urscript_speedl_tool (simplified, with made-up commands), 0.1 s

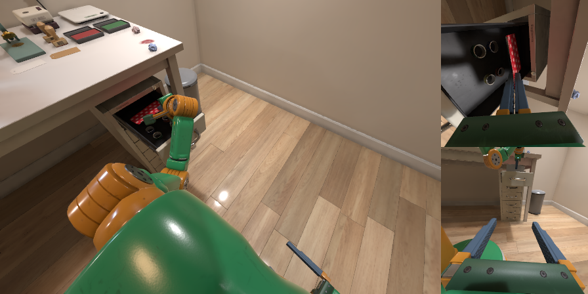R 176 547 -13, -66 14 74, 75 4 66, 80. L -222 395 443, -58 56 59, -40 -83 40, 2. Camera 1028, 0 82 57, 100 0 0

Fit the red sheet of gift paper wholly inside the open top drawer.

right: speedl(in_tool([0.000, 0.000, 0.000, 0.00, 0.00, 0.00]), a=5)
right: rq_move(0)
left: speedl(in_tool([-0.006, -0.109, 0.068, 0.69, -0.02, 0.04]), a=5)
left: rq_move(255)
